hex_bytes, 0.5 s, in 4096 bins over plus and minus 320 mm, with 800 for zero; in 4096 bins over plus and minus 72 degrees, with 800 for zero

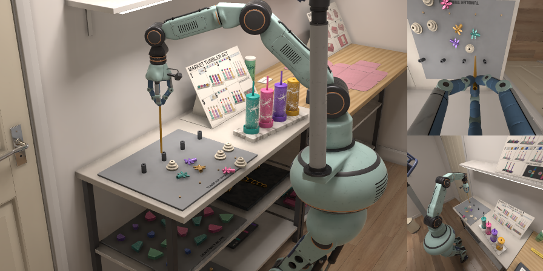R -164 759 1831, 0 100 0, -90 0 -43, 2, tips 0 -9 146, 8 4 146, -9 5 146. Base. Camera 1057, 0 44 90, 100 0 0

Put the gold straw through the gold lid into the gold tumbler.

800800800800800800FFF8008008008008008008008008007F9690801
